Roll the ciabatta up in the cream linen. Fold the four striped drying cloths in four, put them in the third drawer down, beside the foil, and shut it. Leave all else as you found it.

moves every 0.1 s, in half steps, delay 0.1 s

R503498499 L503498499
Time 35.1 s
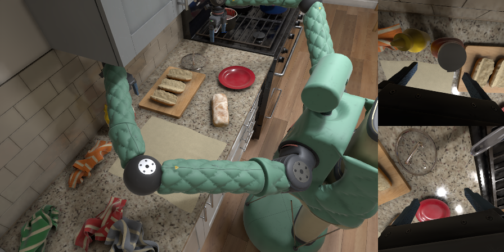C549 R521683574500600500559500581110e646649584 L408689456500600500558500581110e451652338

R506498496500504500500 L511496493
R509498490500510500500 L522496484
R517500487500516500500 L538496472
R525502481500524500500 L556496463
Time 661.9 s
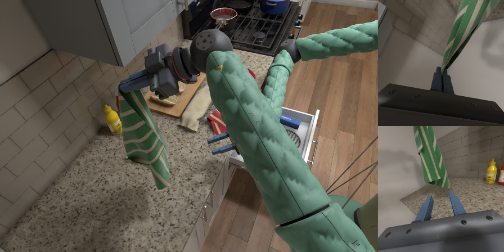C549 R499677379404509472472500596040e606670508 L449585360406534498510524403002e558599252

hold
hold
hold
hold
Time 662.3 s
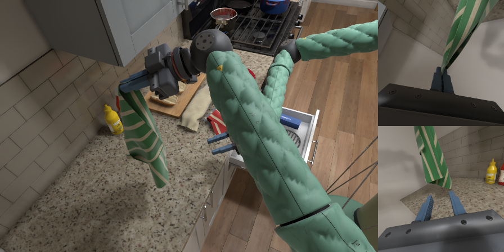C549 R499677379404509472472500596040e606671508 L449585360406534498510524403002e558599252

hold
hold
hold
hold
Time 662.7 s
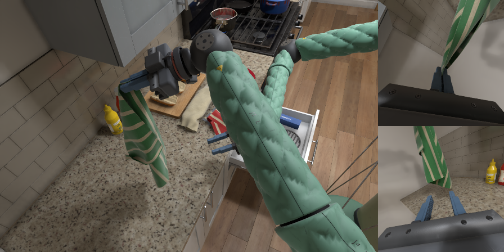C549 R499677379404509472472500596040e606670508 L449585360406534498510524403002e558599252

hold
hold
hold
hold
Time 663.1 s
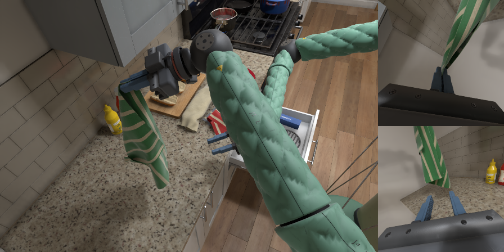C549 R499677379404509472472500596040e606670508 L449585360406534498510524403002e558599252

hold
hold
hold
hold
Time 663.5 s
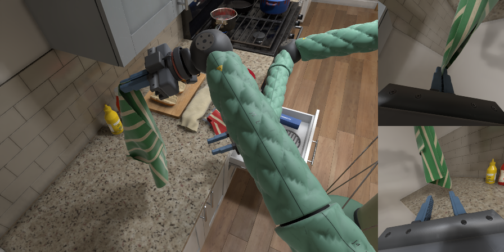C549 R499677379404509472472500596040e606670508 L449585360406534498510524403002e558599252

hold
R498496499 L504496501501504498500
R496496501500498500500 L503496503503508499500
R492496499499494502500 L503496505505514497500
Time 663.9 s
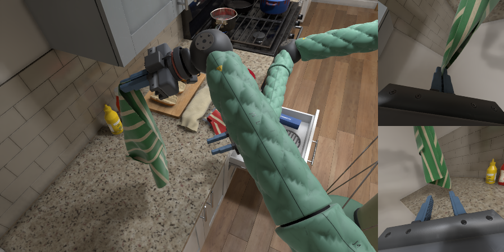C549 R499677379405509471471500596040e606670508 L449585360406535501508525403002e558599252

R490496499499492502500 L502498507506520496500
R488494498499492502500 L502496507508522496500
R487494500499492502500 L502496507508522496500
R485496500500492500500 L504498508508522496500
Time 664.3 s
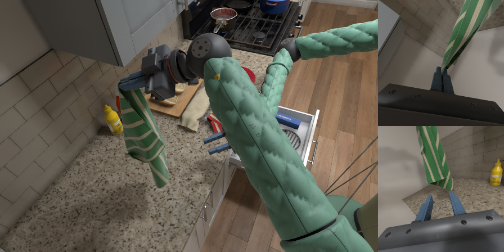C549 R495677379406507466466500594040e606669509 L449585362409537517494530405002e560601248

R485496500500492500500 L504498508508524494500
R488494498499492502500 L503498509508524494500
R488494498499492502500e490492497 L504496508508522496500
R487496500499492502500e489490496 L504494508508522496500
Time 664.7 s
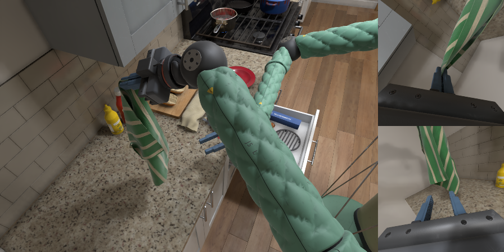C549 R492676378408507460460500592040e605667510 L449586364415539534480535409002e562603244

R487494500499492502500 L504494508508524494500
R485494500499492502500 L505496510508524494500
R485494500499492502500 L506498508509522497500
R487496500499492502500 L504498508508522496500
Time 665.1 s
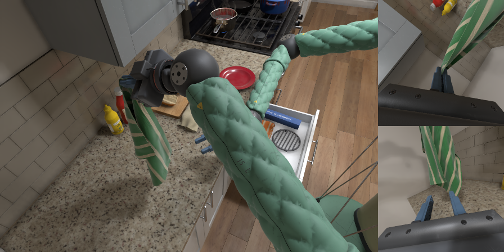C549 R488676378411505455455500589040e604665510 L449585365424540551466542416002e563604241

R487496500499492502500 L504496508508524494500
R487496500500492500500 L506494508508524494500
R487494500500492500500 L506496506508522496500
R487494500499492502500 L508496507508522496500
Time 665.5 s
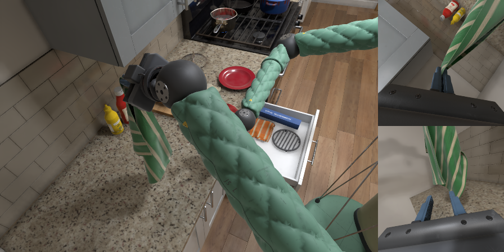C549 R485675378414505449449500586040e604664511 L450585367435539565454548425002e564606240

R489496501499492502500 L506494506508520496500e489516520
R492496499 L506494506507516498500e489514520
R496494501499496502500 L504496506505510497500
L505498504503506499500
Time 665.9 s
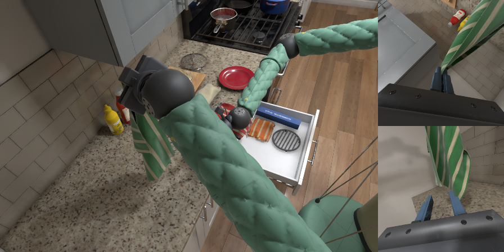C549 R482675378416503446446500584040e604664510 L450585368444538574447553434002e564608241

hold
hold
hold
hold
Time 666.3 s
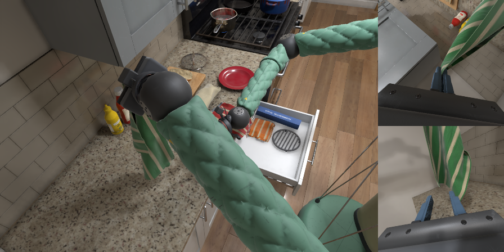C549 R482675378416503445445500584040e604665510 L450585368445537575446553434002e564608241

hold
hold
hold
hold
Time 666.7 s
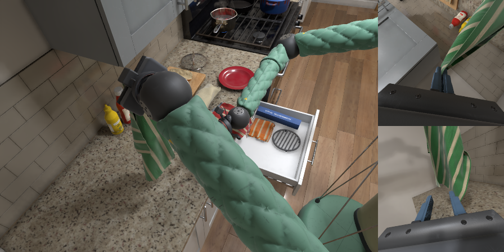C549 R482675378416503445445500584040e604665510 L450585368445538575446553434002e564608241

hold
hold
hold
hold
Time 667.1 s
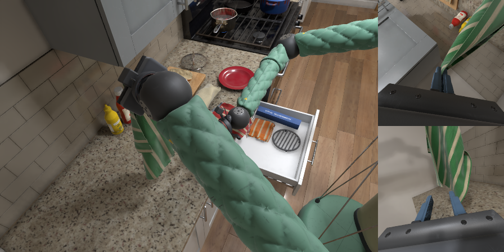C549 R482675378416503445445500584040e604665510 L450585368445538575446553434002e564608241

hold
hold
hold
hold
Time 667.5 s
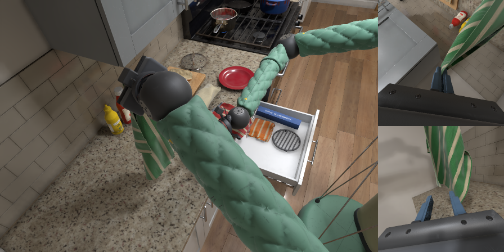C549 R482675378416503445445500584040e604665510 L450585368445538575446553434002e564608241

hold
hold
hold
hold
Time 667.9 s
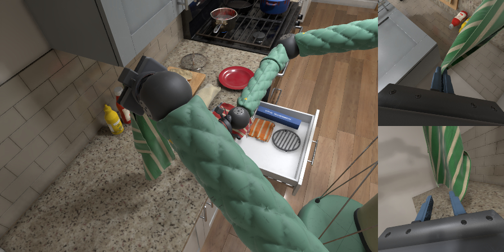C549 R482675378416503445445500584040e604665510 L450585368445538575446553434002e564608241

hold
hold
hold
hold
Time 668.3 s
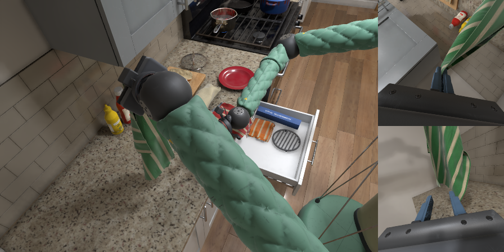C549 R482675378416503445445500584040e604665510 L450585368445538575446553434002e564608241

hold
hold
hold
hold
R494494498501498498496
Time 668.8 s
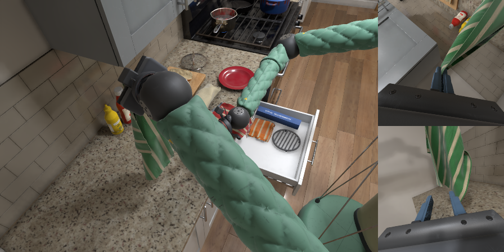C549 R482675378416503445445500584040e604665510 L450585368445538575446553434002e564608241

R485492495
R476490490501496498500
R471492485501494498500e464480476
R466492483501492496500e459474472
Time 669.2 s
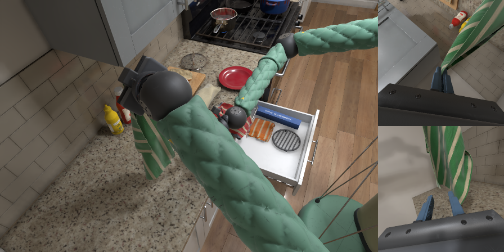C549 R478674377418505443443500582036e599661508 L450585368445538575446553434002e564608241

R464492480503492497500
R465494478 L506496502
R467496477501498498500
R469498478
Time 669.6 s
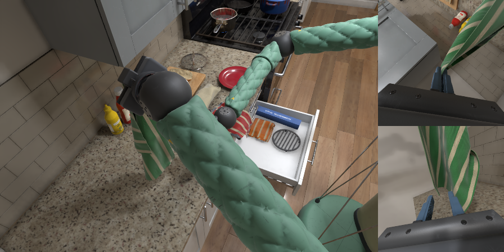C549 R469674372421507440440500580036e592657503 L450585368445538575446553434002e564608241

R472498476
R481500481
R487498487
R495498496
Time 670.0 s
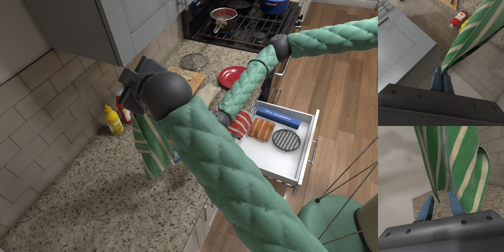C549 R464674367421507440439501580036e589657497 L450585368445537575446553434002e564608241

hold
hold
hold
hold
hold
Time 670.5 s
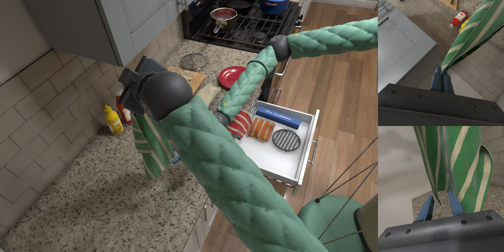C549 R463674367421507440439501580036e589657497 L450585368445537575446553434002e564608241

R501496503
hold
hold
hold
R504496501500500500491
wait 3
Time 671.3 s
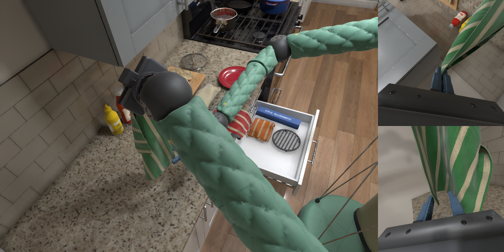C549 R463674367421507440439501580028e588657497 L450585368445537575446553434002e564608241

R502496501500500500491
hold
R503496503500500500492
hold
